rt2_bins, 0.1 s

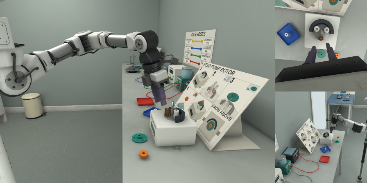R 547 -411 159, 16 -21 -96, -60 -79 7, 33. Camera 4 -609 382, 83 46 -31, 48 -88 1

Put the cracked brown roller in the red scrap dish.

0 131 124 131 126 122 116 178
